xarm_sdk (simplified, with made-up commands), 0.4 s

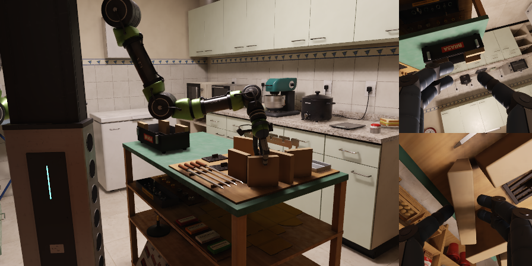R -63 -731 112, 0 -11 -99, 100 5 0, 32, tips 0 -25 145, 12 24 146, -12 24 146. L 439 78 291, 53 -60 -60, 85 41 34, 33, tips 0 26 146, 12 -25 147, -12 -25 147. Base. Camera -1145 -461 440, 98 -3 -20, -4 -100 -2
right.set_servo_cartesian([-62.5, -731.1, 112.0, -179.8, 6.4, 93.1])
right.set_gripper_position(215)
right.move_thumb(0.0, -24.9, 144.9)
right.move_index(11.5, 24.5, 146.5)
right.move_middle(-11.5, 23.9, 146.2)
left.set_servo_cartesian([438.6, 77.9, 290.8, 150.3, 46.4, 93.5])
left.set_gripper_position(223)
left.move_thumb(0.0, 25.5, 145.5)
left.move_index(11.5, -24.7, 146.6)
left.move_middle(-11.5, -24.7, 146.6)
base.move(0.0, 0.0, 0.0)

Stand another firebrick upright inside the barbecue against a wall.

right.set_gripper_position(131)
right.move_thumb(0.0, -20.4, 145.0)
right.move_index(11.5, 16.3, 146.5)
right.move_middle(-11.5, 17.4, 146.2)
left.set_servo_cartesian([438.6, 78.0, 290.8, 150.4, 46.5, 93.6])
left.move_thumb(0.0, 25.8, 145.6)
left.move_index(11.5, -24.5, 146.2)
left.move_middle(-11.5, -24.5, 146.2)
